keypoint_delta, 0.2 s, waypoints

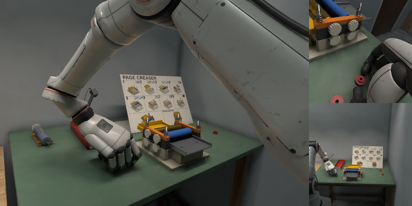R -90 337 592, 11 94 32, 95 0 -32, 20, tips 24 37 155, 24 96 156, 9 61 105, -14 57 94, -30 56 84. Base. Camera 335, 2 20 98, 100 -8 0

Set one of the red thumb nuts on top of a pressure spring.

R500501500509500497490500503t500508500i500495500m500500500r500500499l500500499 B500500500
